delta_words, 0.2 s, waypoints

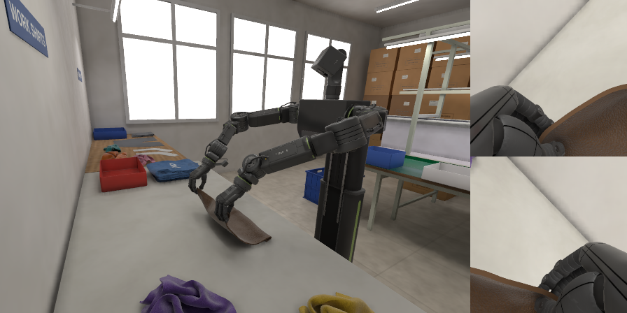R -150 388 923, -3 100 -2, -82 -4 -57, 0, tips 14 37 102, 19 50 105, 4 49 104, -11 45 102, -23 46 92. L -26 389 706, -3 100 -2, 91 4 41, 0, tips 15 -36 103, 18 -48 105, 4 -48 104, -10 -43 102, -23 -45 92. Base. Camera 514, 1 24 97, 100 -3 0

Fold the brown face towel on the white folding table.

R left 20 down 13 near 12 tipaway 0 open 1t501511494i498490496m499497498r500500500l500500500 L left 21 down 13 near 12 tipaway 0t500485493i499509496m500504498r500500500l500500500 B500500500
